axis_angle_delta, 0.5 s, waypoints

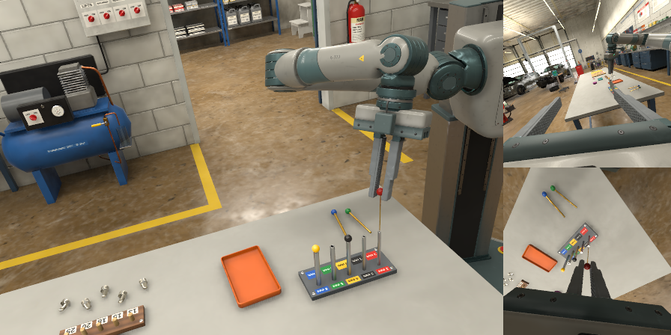R 450 -540 209, 23 -22 -95, 68 73 0, 15. L 542 36 290, 19 -98 -7, -97 -18 -15, 128. Camera 1068 -781 664, -87 0 -50, 8 99 -15

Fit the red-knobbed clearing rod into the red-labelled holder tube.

right position: 0.1 0.0 -4.0; gripper: 1.0
left position: 0.0 0.0 0.0; rotation: -0.72 -0.69 0.02 0.1
